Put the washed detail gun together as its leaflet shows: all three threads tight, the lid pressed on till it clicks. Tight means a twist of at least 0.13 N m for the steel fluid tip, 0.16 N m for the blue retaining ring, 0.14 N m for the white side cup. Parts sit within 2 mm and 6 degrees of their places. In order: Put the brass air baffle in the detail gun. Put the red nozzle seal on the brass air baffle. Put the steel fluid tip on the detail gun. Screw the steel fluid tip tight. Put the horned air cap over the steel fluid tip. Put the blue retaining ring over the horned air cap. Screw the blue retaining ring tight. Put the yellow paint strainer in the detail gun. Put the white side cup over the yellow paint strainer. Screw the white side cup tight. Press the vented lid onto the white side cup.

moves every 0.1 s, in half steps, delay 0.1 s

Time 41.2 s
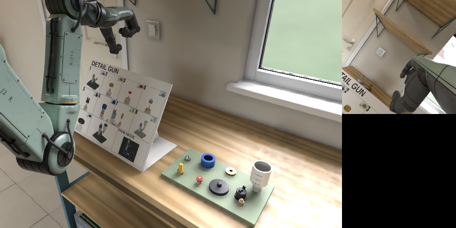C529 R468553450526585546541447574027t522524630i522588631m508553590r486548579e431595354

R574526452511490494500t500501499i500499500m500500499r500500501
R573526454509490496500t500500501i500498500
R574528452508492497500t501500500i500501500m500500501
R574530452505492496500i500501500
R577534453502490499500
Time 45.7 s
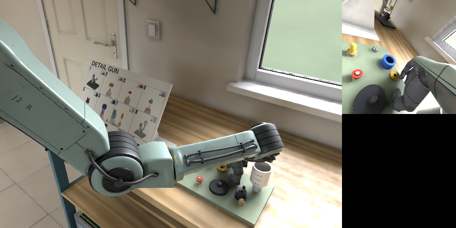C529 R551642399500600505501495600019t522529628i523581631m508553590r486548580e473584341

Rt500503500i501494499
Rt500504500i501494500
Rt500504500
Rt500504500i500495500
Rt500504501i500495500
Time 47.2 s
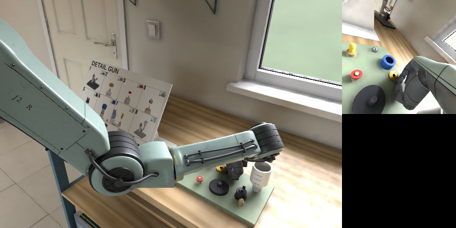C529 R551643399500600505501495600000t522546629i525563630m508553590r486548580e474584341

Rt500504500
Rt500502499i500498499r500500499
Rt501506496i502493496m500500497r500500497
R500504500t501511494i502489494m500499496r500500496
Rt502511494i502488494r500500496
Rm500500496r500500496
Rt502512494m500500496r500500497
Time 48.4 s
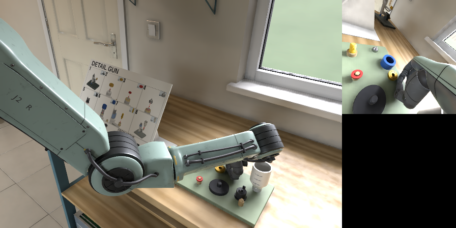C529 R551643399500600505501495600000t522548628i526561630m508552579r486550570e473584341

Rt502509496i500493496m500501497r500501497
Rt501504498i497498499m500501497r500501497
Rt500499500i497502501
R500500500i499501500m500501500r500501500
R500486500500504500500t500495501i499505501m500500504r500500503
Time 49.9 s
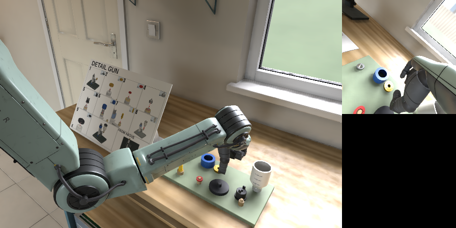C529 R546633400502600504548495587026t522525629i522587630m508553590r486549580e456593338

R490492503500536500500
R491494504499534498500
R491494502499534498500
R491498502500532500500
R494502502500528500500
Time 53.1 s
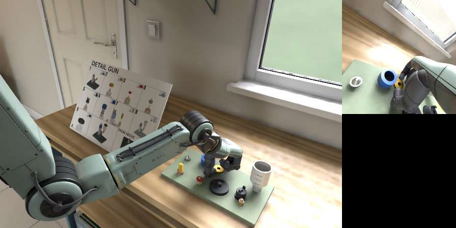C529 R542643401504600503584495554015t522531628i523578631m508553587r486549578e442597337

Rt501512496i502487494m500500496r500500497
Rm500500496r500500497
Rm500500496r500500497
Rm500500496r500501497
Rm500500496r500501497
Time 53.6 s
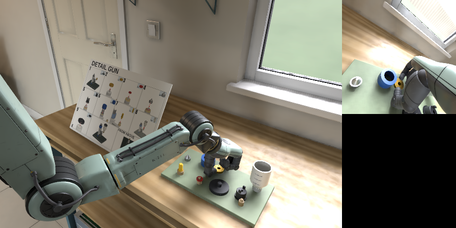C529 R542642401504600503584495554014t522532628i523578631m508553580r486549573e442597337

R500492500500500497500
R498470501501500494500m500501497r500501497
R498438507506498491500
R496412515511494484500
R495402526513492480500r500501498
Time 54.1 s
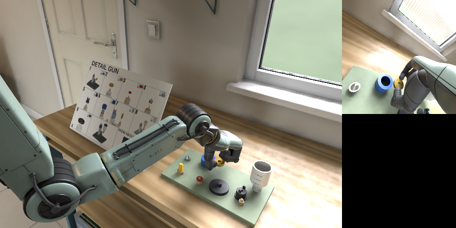C529 R542630403512599507582486555015t523532629i523578631m508554576r486550569e440598336

R493402540513492480500
R492408553514492482500
R489414563514492482500
R485422571514490482500
R483428575515490484500
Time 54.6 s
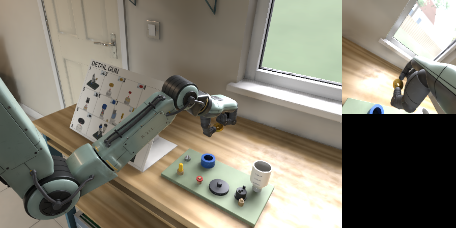C529 R540605419528594521573465558015t523532629i523578631m508554576r486551567e440597339

R481432579515490484500
R476438582515490484500
R471444586514490485500
R469450585513490488500
R465452588513488488500
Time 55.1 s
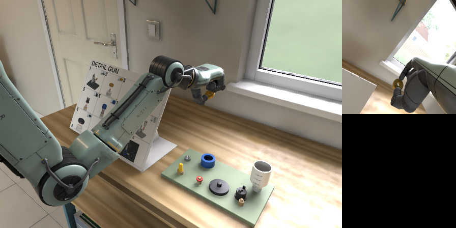C529 R534590440538586534563449559015t523532629i523578631m508554576r486551567e442596345

R462456590512488489500
R457460589511490492500
R454464589508490494500
R448466588503488498500
R445470588500488500500
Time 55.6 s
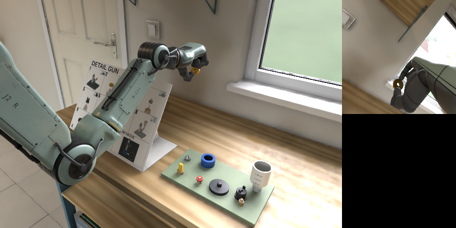C529 R521577468540579546551439561015t523532629i523578631m508554576r486551567e444592358

R441476586497488502500
R436478585493490508500
R431480581490490510500
R426486578487488510500
R422492573487488510500
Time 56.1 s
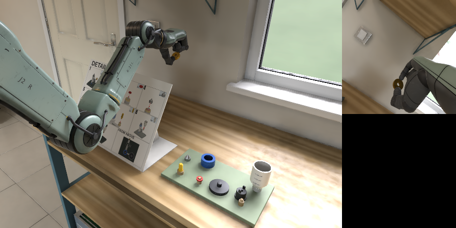C529 R505572489531584544549446569015t523532629i523578631m508554576r486551567e444585372

R417496569486490511500
R413504564483490510500
R411510558481490511500
R408518551481490511500
R408528543481490511500t499512494i502487495
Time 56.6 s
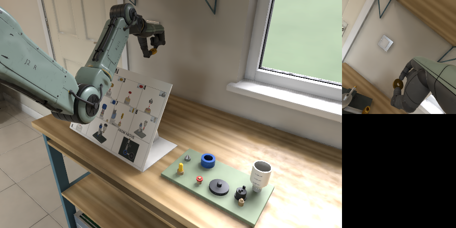C529 R478575508518594530546465582015t523532629i523578631m508554576r486551567e438573391

R412544535480490513500
R420558527480490513500
R439562518478492511500
R467558509478492511500
R488542504482494509500
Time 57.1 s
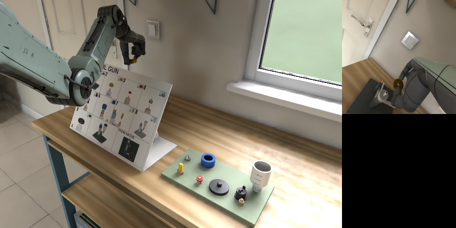C529 R459590514506599511541488590014t522533629i523578631m508554576r486551567e433567399

R498528501488496507500
R500514500494496505500
hold
hold
hold
hold
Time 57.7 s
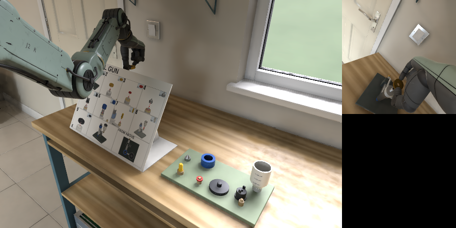C529 R458594514502600505539495592014t522533629i523578631m508554576r486551567e435564401

hold
R502514499500502503500
R502528499498502504500
R502530499
R500520500
R499512498
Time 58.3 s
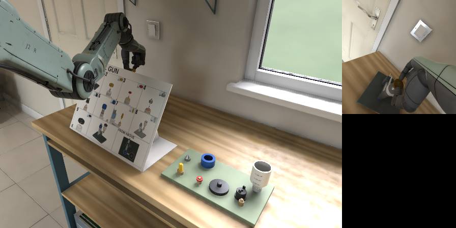C529 R459599514500600504540497592014t522533629i523578631m508554576r486551567e435565400

hold
hold
hold
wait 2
R500504500
R500508500
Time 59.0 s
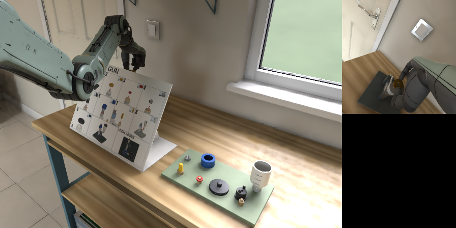C529 R458600514500600504540497592014t522533629i523578631m508554576r486551567e435565400

R500512500
R500514500
R501500502
hold
hold
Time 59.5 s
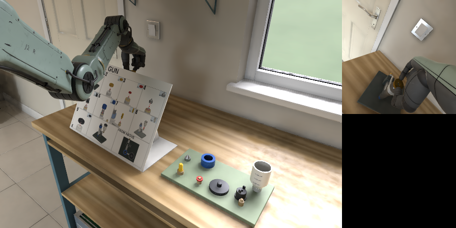C529 R458600513500600504540497592014t521533629i523578632m508554576r486551567e435565400

hold
hold
hold
R500502500
R500506500501498502500
R500510500
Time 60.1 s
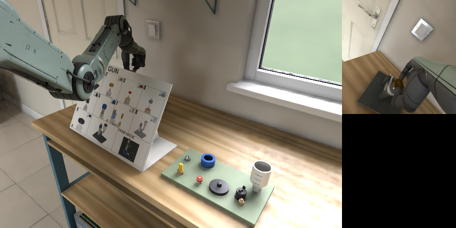C529 R458600514500600504540496592014t521533629i523578632m508554576r486551567e435565400

R500514500
R501502502
R500500500
hold
R500502500
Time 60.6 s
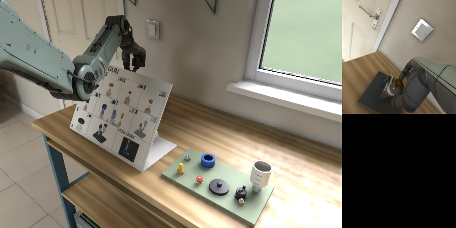C529 R459600514499600504539496592014t521533629i523579632m508554576r486551567e435565400

hold
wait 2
R500504500
R500508500
R500512500t502510495
R499516498
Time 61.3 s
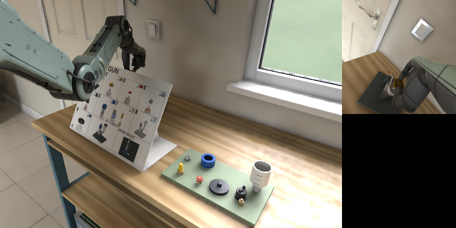C529 R459600514499600504539496592014t521533628i523579632m508554576r486551567e435565400

R501502502
hold
hold
R499502498
hold
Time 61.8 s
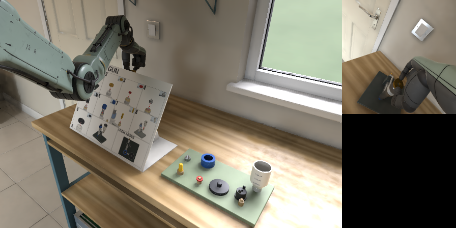C529 R459600514499600504539497592014t522533628i523579632m508554576r486551567e435565400

hold
R499498498
R499494498
R497494500499502498500t500510496i503485493
R500496500
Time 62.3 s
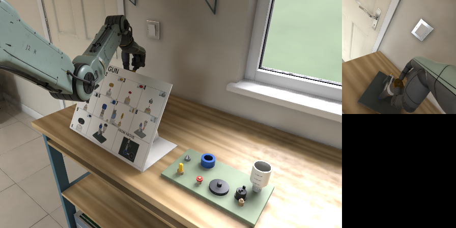C529 R458600514500600504540497592014t522533629i523578632m508554576r486551567e435565400

R500498500
hold
hold
R500500500500498503500
R500502497
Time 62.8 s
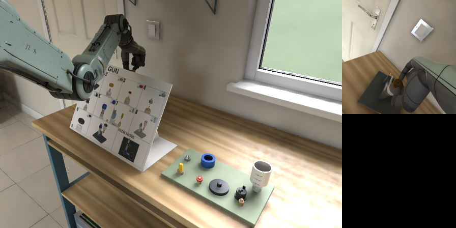C529 R458599514500600503540497592014t522533629i524578631m508554576r486551567e435565400

R500504497500500503500
R502508499
R500510500
R500500500
hold
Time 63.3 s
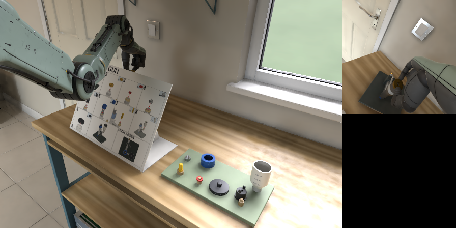C529 R458600513498600503540498592014t522533629i524578631m508554576r486551567e435565400

hold
hold
hold
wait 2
R500504500
R500508500
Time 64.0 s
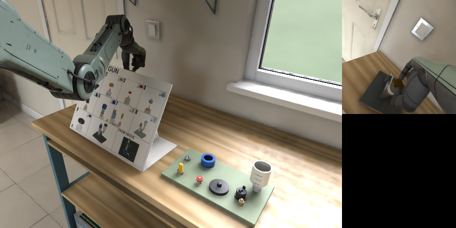C529 R458600513498600503540498592014t522533629i524578631m508554576r486551567e435565400

R500512500
R500516500
R500500500
hold
hold
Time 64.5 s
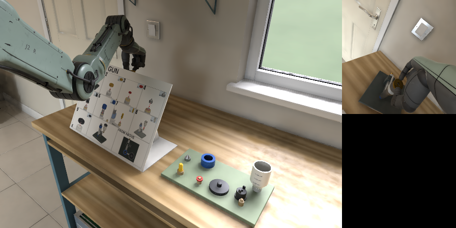C529 R458600513498600503540498592014t522533629i524578631m508554576r486551567e435565400

hold
hold
hold
R500504500
R500508500
R500512500
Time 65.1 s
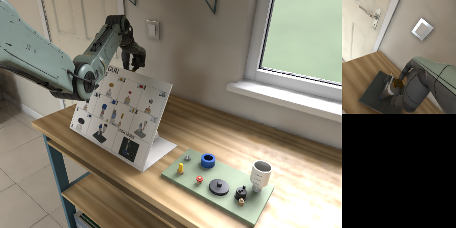C529 R458600513498600503540498592014t522533629i524578631m508554576r486551567e435565400

R500516500
R500500500
Rt500511495i502487494
hold
hold
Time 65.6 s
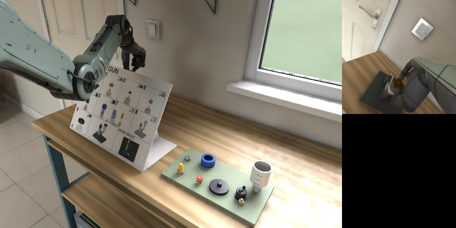C529 R458600513498600503540498592014t522532629i524578631m508554576r486551567e435565400

hold
R501500502
hold
R501496502
R501494502
hold
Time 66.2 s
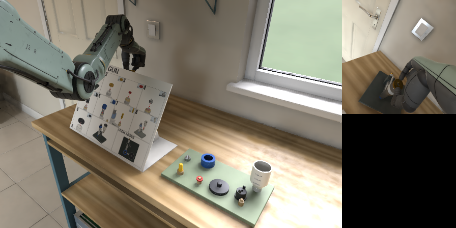C529 R458599513498600503540498592014t522532629i523578631m508554576r486551567e435565400

hold
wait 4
R500502500498500501500
R500504500
R500506500
R500508500
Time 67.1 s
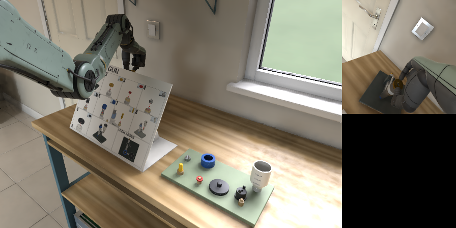C529 R458600513498600502540499592014t522532629i523578631m508554576r486551567e436564401

R500512500
R500500500
hold
hold
hold
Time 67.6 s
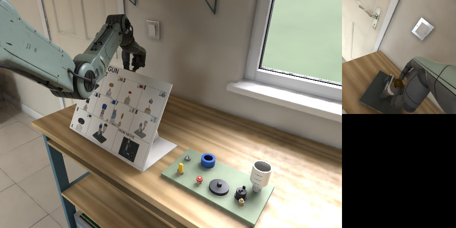C529 R458600514498600502540499592014t522533629i523578631m508554576r486551567e436564401

hold
hold
hold
R500504500
R502508499
R500512497
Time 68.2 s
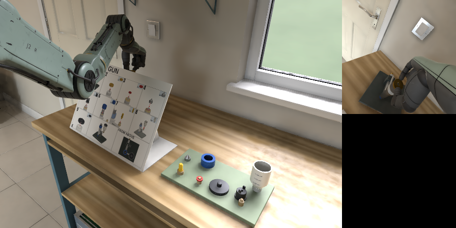C529 R458600513498600503540498592014t522533629i523578631m508554576r486551567e436564401

R499516498
R501500502
hold
hold
hold
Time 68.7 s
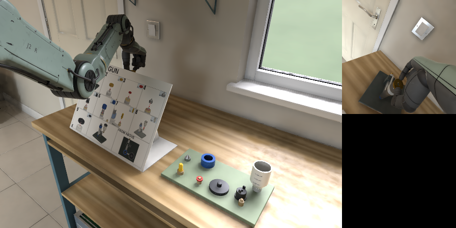C529 R458600514497600502540499592014t522533629i523578631m508554576r486551567e436564401

hold
hold
R499502498
R499506498
R499510498
R499514498
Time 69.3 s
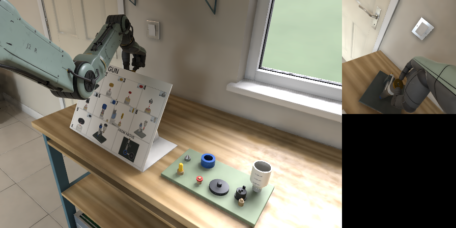C529 R458600513498600503540499592014t522533629i523578631m508554576r486551567e436565401

R501500502
R500500500
hold
hold
hold
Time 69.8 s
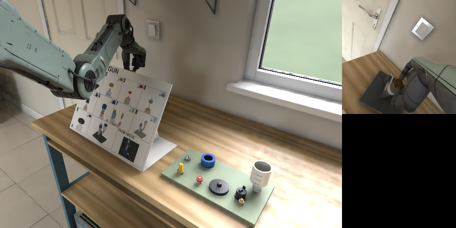C529 R458600513498600502540499592014t522533629i523578631m508554576r486551567e436564401

hold
R501498502
R501494502
hold
hold
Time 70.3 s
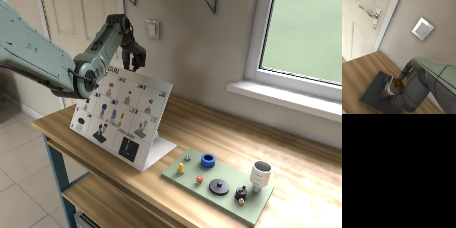C529 R458599514498600502540499592014t522533629i523578631m508554576r486551567e436564401

hold
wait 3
R502502499499500498500
R502504499
R500508500
R500510500
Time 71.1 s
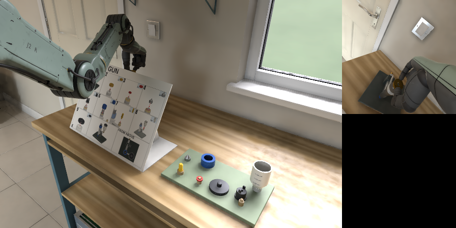C529 R459600514498600502540499592014t522533629i523578631m508554576r486551567e436564401

R500512497
R502516499
R501500502
R500500500
hold
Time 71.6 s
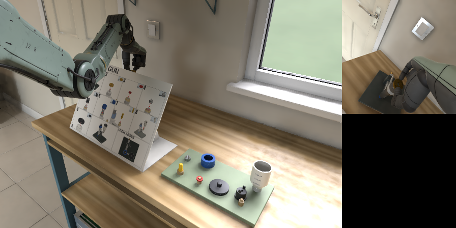C529 R459600514498600502540499592014t522533629i523578631m508554576r486551567e436564401

hold
hold
hold
R500502500
R500506500
R500510500
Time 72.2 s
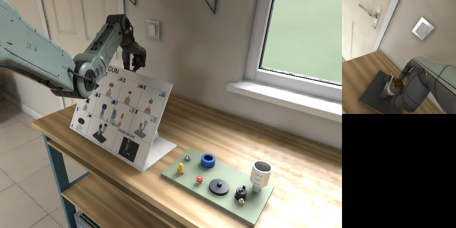C529 R459600514498600502540499592014t522533629i523578631m508554576r486551567e436564401

R502514499
R501502502
R500500500
hold
hold
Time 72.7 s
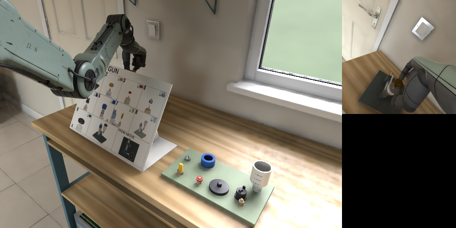C529 R459600514498600502540499592014t522533629i523578631m508554576r486551567e436564401

R500502500
hold
hold
R500504500
R502508499
R502512499
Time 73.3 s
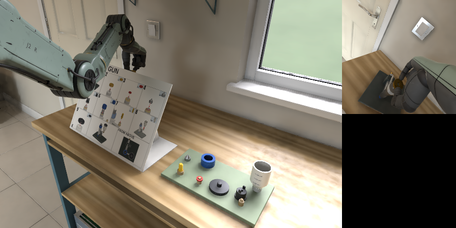C529 R459600513498600502540499592014t522533629i523578631m508554576r486551567e436564401

R500516500
R501502502
hold
R501502502
hold
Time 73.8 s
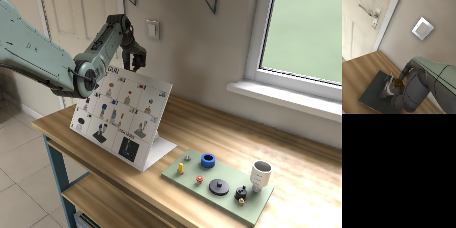C529 R459600514498600502540499592014t522533629i523578631m508554576r486551567e436564401

hold
hold
R499498498
R498494497498500501500
R496494498
